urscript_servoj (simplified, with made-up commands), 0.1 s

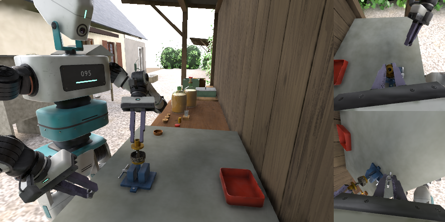R joints 53 82 -73 121 -72 48 -116, 368 -210 88, 11 63 -77, -61 -57 -56, 22. L joints 48 25 -48 128 -124 93 16, 403 -13 183, 29 -51 -81, -87 -49 0, 23. Torso joints 376. Base. Camera 793 -497 473, -46 84 -28, 88 48 0
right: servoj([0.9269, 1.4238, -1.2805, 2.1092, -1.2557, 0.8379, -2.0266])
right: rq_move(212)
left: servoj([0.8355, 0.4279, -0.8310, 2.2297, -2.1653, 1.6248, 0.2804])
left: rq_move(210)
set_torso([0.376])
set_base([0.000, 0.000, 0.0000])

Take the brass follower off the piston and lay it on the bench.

right: servoj([0.9274, 1.4240, -1.2803, 2.1106, -1.2568, 0.8380, -2.0245])
right: rq_move(255)
left: servoj([0.8453, 0.4681, -0.7842, 2.2737, -2.1453, 1.6637, 0.3417])
left: rq_move(255)
